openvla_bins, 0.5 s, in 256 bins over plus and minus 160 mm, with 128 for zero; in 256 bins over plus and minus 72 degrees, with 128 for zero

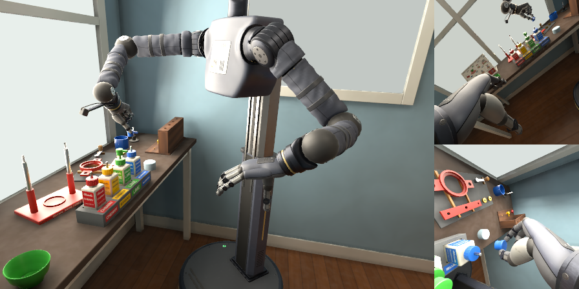R -371 -63 1167, 43 77 48, -37 -33 87, 11, tips 15 29 124, 15 65 125, 7 45 62, -10 42 56, -22 42 51. L 68 130 684, -29 88 39, 91 38 -17, 96, tips 15 12 123, 21 -106 124, 4 -106 125, -13 -107 122, -28 -104 102. Base. Camera 1362, 4 -94 -33

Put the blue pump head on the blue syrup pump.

132 154 116 128 124 127 0 128 128 128 128 128 128 128 128 128 128 128 128 128 128 128 128 128 128 128 128 128 255 128 128 128 128 128 128 128 128 128 128 128 128 128 128 128 128 128 128
